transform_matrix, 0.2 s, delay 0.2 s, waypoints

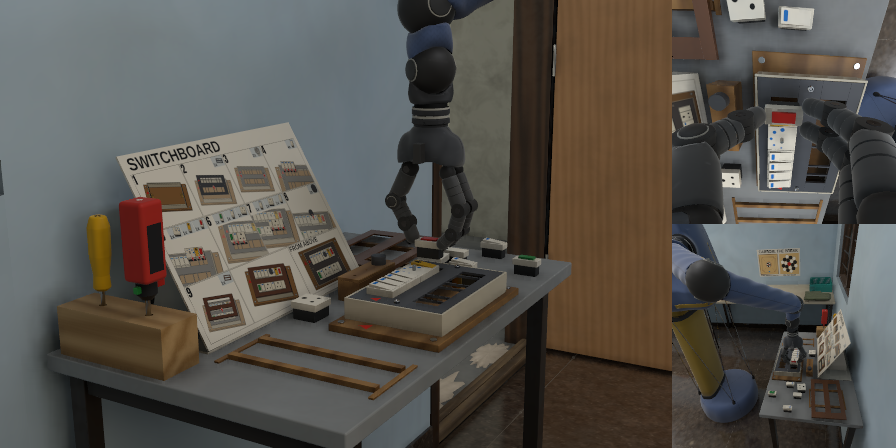R 677 -348 104, -1 0 -100, -100 7 1, 39, tips 0 -32 177, 15 30 178, -15 30 178. Camera 137 995 467, 46 -86 -23, -88 -47 -2
matrix: -0.075 -0.997 -0.006 0.677 -0.997 0.075 0.004 -0.348 -0.004 0.006 -1.000 0.104; gripper: 0.039; thumb: 0.000 -0.032 0.177; index: 0.015 0.030 0.178; middle: -0.015 0.030 0.178

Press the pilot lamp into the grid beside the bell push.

matrix: -0.075 -0.997 -0.005 0.676 -0.997 0.075 0.005 -0.347 -0.004 0.006 -1.000 0.093; gripper: 0.025; thumb: 0.000 -0.024 0.175; index: 0.015 0.023 0.176; middle: -0.015 0.024 0.177
